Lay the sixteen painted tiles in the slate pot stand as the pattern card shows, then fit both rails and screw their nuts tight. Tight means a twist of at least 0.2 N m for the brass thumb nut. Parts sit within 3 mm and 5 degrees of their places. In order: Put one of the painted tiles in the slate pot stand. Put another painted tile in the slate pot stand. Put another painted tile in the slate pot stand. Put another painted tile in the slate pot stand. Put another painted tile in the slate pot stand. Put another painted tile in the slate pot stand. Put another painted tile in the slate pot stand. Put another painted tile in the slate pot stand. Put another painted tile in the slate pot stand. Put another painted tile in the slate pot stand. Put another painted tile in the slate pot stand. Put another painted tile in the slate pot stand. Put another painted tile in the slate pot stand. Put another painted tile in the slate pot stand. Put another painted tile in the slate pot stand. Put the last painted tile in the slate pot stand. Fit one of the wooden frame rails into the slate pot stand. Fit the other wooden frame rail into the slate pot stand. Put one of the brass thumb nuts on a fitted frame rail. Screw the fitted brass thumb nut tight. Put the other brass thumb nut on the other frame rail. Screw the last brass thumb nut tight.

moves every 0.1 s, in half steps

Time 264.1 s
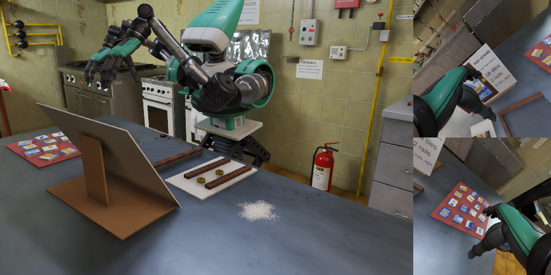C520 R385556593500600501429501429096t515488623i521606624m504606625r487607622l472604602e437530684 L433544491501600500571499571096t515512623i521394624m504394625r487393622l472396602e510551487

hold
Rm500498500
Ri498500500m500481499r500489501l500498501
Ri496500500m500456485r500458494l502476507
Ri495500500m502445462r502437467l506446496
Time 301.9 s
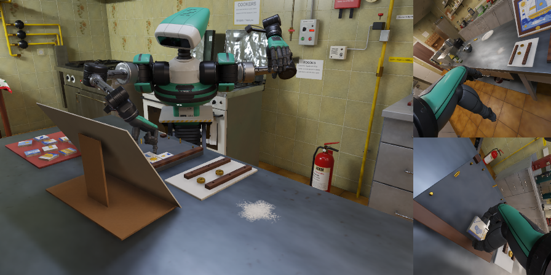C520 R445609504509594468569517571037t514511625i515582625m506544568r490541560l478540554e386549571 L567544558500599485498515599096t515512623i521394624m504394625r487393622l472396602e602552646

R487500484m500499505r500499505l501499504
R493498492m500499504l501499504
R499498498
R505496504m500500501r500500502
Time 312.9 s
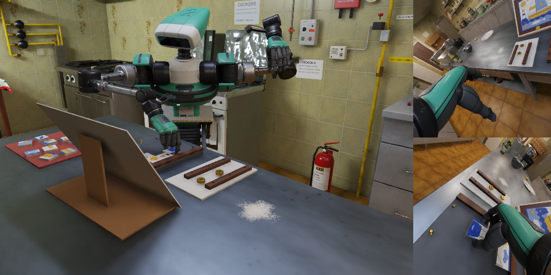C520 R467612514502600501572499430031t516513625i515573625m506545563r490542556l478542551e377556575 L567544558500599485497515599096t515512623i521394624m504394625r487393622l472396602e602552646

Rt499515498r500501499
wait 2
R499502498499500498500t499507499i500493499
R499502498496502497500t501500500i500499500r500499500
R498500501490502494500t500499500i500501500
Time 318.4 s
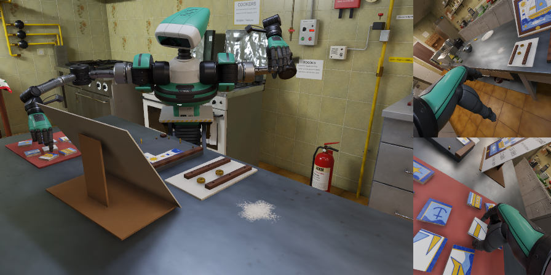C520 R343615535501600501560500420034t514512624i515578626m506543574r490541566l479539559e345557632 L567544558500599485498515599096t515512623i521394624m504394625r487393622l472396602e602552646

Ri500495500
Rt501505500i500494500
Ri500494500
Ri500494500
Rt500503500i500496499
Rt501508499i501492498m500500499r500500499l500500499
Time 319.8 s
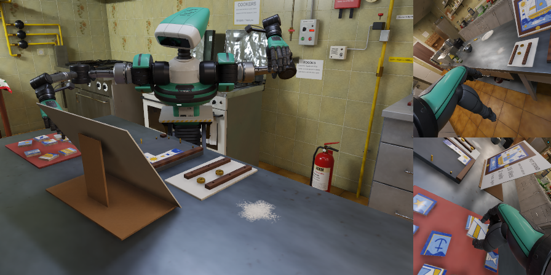C520 R362601531501600501562500422030t515514625i515573625m506544566r490541559l479540553e345556632 L567544558500599485498515599096t515512623i521394624m504394625r487393622l472396602e602552646

R631494476500496500500m500500497r500501497l500501498
R635498476499496498500
R632498475499494498500
R632498475499494498500m500501498r499501499l500501499
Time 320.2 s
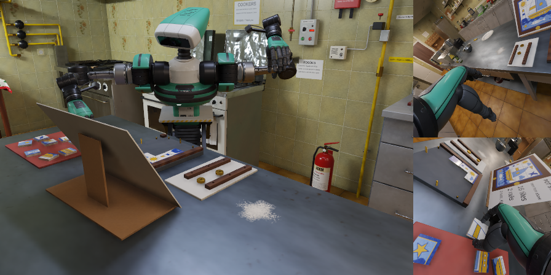C520 R390600526501600500565500424030t515513625i515573625m506544564r490542557l479541552e346557624 L567544558500599485498515599096t515512623i521394624m504394625r487393622l472396602e602552646

R632500475500494500500e512500434
R631500476500494500500e520502425
R631496476e526502422
R633502477499496498500e535502415
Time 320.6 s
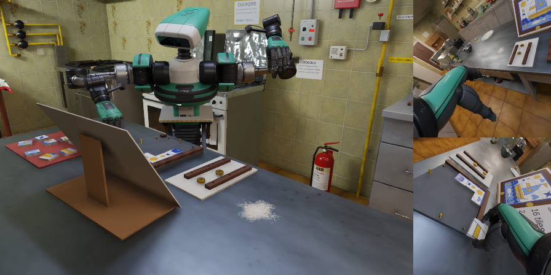C520 R419600521500600501568500426031t515513625i515573625m506545563r490542556l478541551e351558608 L567544558500599485498515599096t515512623i521394624m504394625r487393622l472396602e602552646

R630500475497494499500e543500412
R624502476498494501500e548500417
R614504479499496498500e552500424
R584516486499496498500
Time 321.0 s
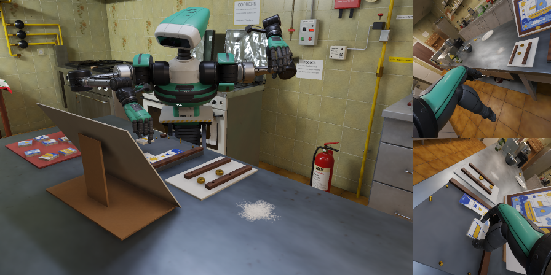C520 R445602517500600500571500429031t515513625i515573625m506545563r490542556l478541551e362557590 L567544558500599485498515599096t515512623i521394624m504394625r487393622l472396602e602552646

R550526491
R523520496
hold
hold
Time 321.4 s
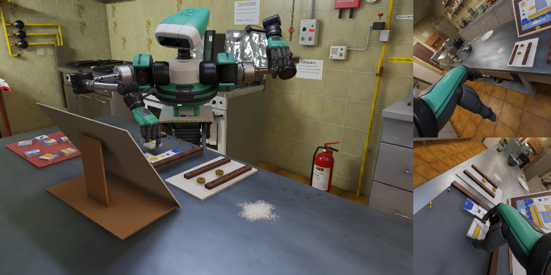C520 R449605516500600500571500430031t515513625i515573625m506545563r490542556l478541551e365559585 L567544558500599485498515599096t515512623i521394624m504394625r487393622l472396602e602552646

hold
hold
R502512495501500502500
R503526494503500501500
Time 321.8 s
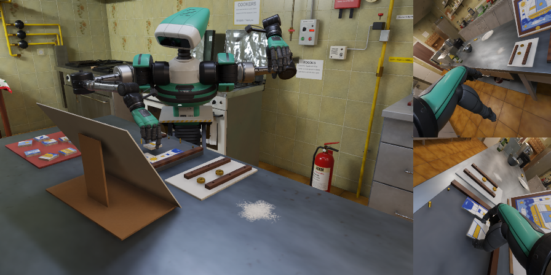C520 R450607515500600500571500430031t515513625i515573625m506545563r490542556l478541551e366559585 L567544558500599485498515599096t515512623i521394624m504394625r487393622l472396602e602552646

R503530496
R499524498
R496516497
R495510496
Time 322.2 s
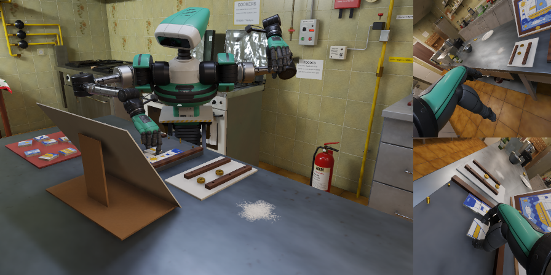C520 R450612515500600501571501430031t515513625i515573625m506545563r490542556l478541551e366561584 L567544558500599485498515599096t515512623i521394624m504394625r487393622l472396602e602552646

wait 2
R497502499
hold
Rt499510499i501490499
R499502498t500503500i501497500
R499500498496500497500t500499500i500501500
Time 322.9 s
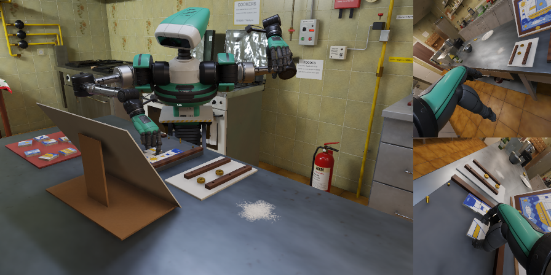C520 R449612514500600501571501430031t515513625i515573626m506545563r490542556l478541551e366561584 L567544558500599485498515599096t515512623i521394624m504394625r487393622l472396602e602552646

R500498500492500493500t500499500
R499496503487500489500t500498500i500502500
R500494504483500486500t500498500i500502500
R502494504484500484500t500496500i500506500m500500502r500499501l500499501
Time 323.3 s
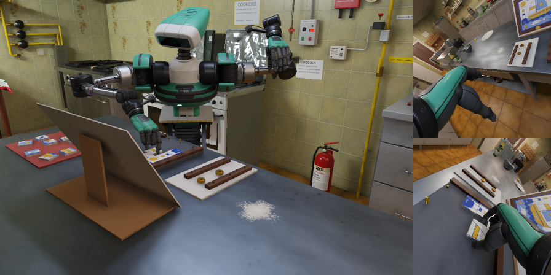C520 R450611514507599492571490430035t515510625i515575626m506545563r490542556l478541551e363563588 L567544558500599485498515599096t515512623i521394624m504394625r487393622l472396602e602552646

R509496495489500488500i500506500m500499506r501497503l501498503
R515500485t500498500m500500507r500498506l501498505
R517502481t500501500m500500506l500499503
R516502480t500504500m500500506r500500503l500500502
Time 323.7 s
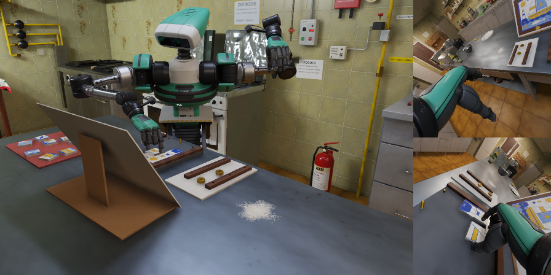C520 R452610512512599488570483431044t515504624i515581626m506544569r490540561l479539555e363564588 L567544558500599485498515599096t515512623i521394624m504394625r487393622l472396602e602552646

R512502484t500505500r500500502l500500502
R507502492t500506500r500500502
R500502500t500506500m500500501r500500502
R497498504t500506500r500500502l501500502
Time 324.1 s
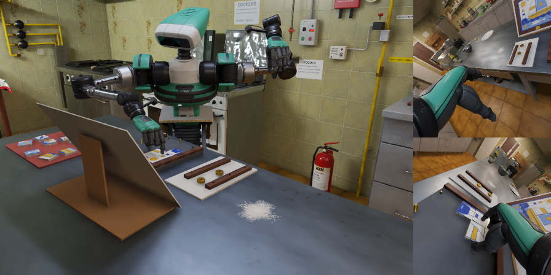C520 R453610510512599488570483431040t515507624i515581626m506544574r490540564l478539557e365564586 L567544558500599485498515599096t515512623i521394624m504394625r487393622l472396602e602552646

R497480504r500500502
R504460503t500502500e498482501
R521454505499500498500t500499500l500500501e507480492
R540460506495500496500t500499500e514486483
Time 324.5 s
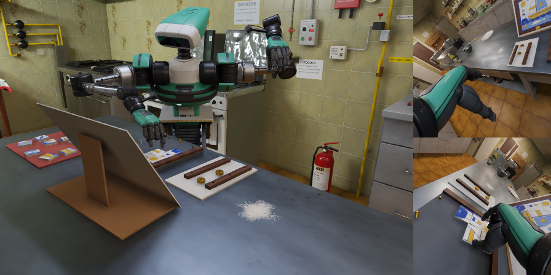C520 R454605511513598487570482431036t515512624i515581626m506544574r490540565l479539559e365561586 L567544558500599485498515599096t515512623i521394624m504394625r487393622l472396602e602552646

R558478507494500494500t500501500
R567494506494500494500t500501500
R555508504495500496500
R534516504496500497500
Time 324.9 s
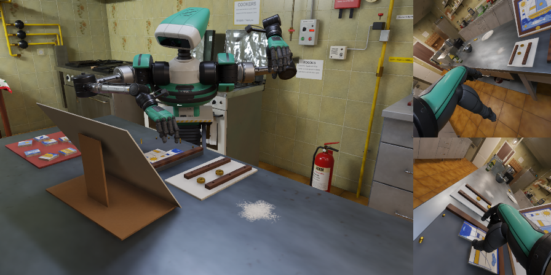C520 R467601512516597484569477431036t515512624i515581626m506544574r490540566l479539559e370562581 L567544558500599485498515599096t515512623i521394624m504394625r487393622l472396602e602553646

R515512503
hold
R500500500
hold
hold
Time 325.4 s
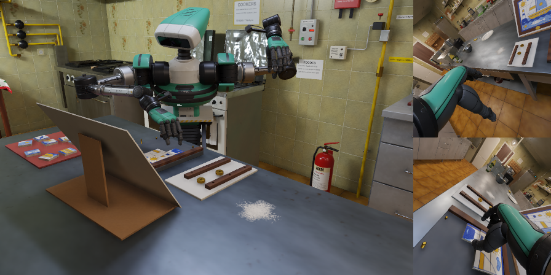C520 R470603512517597483569476432036t515512624i515581626m506544574r490540566l479539559e371563580 L567544558500599485498515599096t515512623i521394624m504394625r487393622l472396602e602553646

R500514500499500498500
R500528500
R498530501499502498500
R500522500
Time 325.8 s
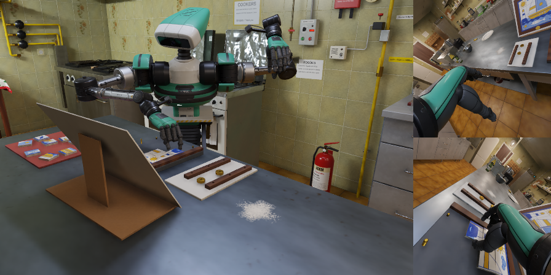C520 R470608512518597482568474431036t515512624i515581626m506544574r490540566l479539559e371565580 L567544558500599485498515599096t515512623i521394624m504394625r487393622l472396602e602553646

R503514496
R508504493
R510498490
R510500490
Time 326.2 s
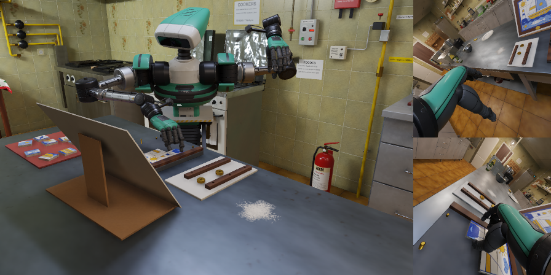C520 R471609511518597482568475431037t515511624i515581626m506544574r490540566l479539559e372566579 L567544558500599485498515599096t515512623i521394624m504394625r487393622l472396602e602553646

hold
hold
R496500502t500504500
R494496506
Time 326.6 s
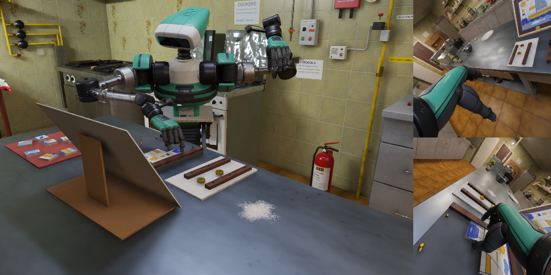C520 R471609511518597482568475431037t515511624i515581626m506544574r490540566l479539559e373566579 L567544558500599485498515599096t515512623i521394624m504394625r487393622l472396602e602553646

R494478506
R489458506e491474505
R467456516501500502500t499500500
R441466525504500503500t500499500
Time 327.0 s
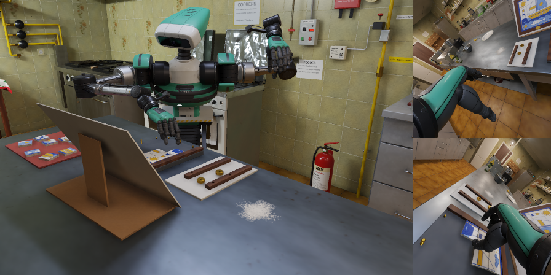C520 R466602513517597482568475431035t515513624i515581626m506544574r490540566l479539559e369562581 L567544558500599485498515599096t515512623i521394624m504394625r487393622l472396602e602552646

R414482538505500504500
R395494546505500504500
R385500549505502504500
R384502550507502505500
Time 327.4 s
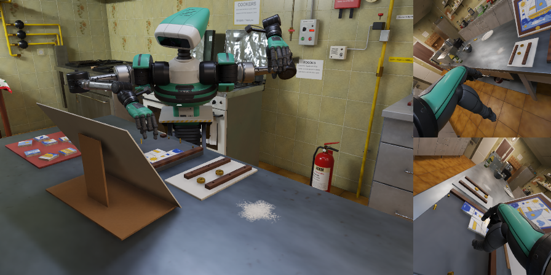C520 R443600522514598485568479430036t515512624i515581626m506544574r490540566l479539559e356560598 L567544558500599485498515599096t515512623i521394624m504394625r487393622l472396602e602552646

R384500550507500505500
R384500550507500505500
R384500550506502506500
R384502550506502506500
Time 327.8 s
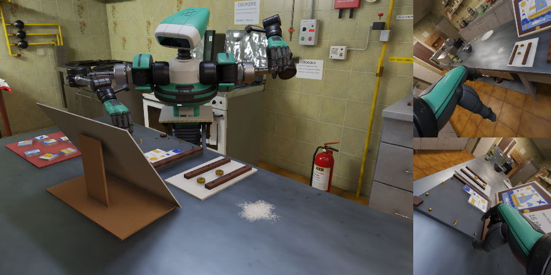C520 R418600533511599488568484428036t515512624i515581626m506544574r490540566l479539559e347558621 L567544558500599485498515599096t515512623i521394624m504394625r487393622l472396602e602552646

R384502550507500505500
R384502550507500505500
R383500548507502505500e501492586
R381500549507502505500e507500579
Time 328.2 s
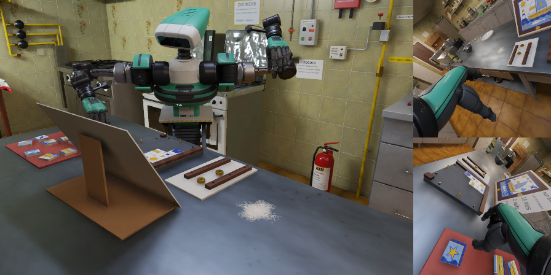C520 R393600544508599492567489427036t515512624i515581626m506544574r490540566l479539559e346555641 L567544558500599485498515599096t515512623i521394624m504394625r487393622l472396602e602552646

R381500549507502505500
R382502551507502505500
R383500548507500505500
R383504548507500505500
